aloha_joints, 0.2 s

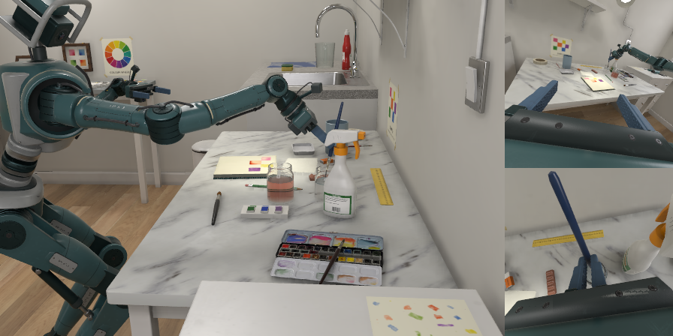R joints 79 47 -62 55 -132 64 35, 699 -503 159, 62 -32 -71, -45 -89 1, 9. L joints -1 46 28 108 -60 69 -54, 438 326 205, 55 -83 -7, -84 -55 1, 110. Torso joints 261. Base. Camera -7 -1590 507, 38 87 -31, 91 -41 -3
[-0.020, 0.799, 0.486, 1.887, -1.046, 1.206, -0.934, 1.00, 1.384, 0.815, -1.090, 0.964, -2.309, 1.118, 0.612, 0.09, 0.261, 0.000, 0.000, 0.000]

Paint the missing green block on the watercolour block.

[-0.020, 0.799, 0.486, 1.888, -1.046, 1.205, -0.934, 1.00, 1.458, 0.816, -1.078, 0.968, -2.295, 1.196, 0.576, 0.00, 0.261, 0.000, 0.000, 0.000]
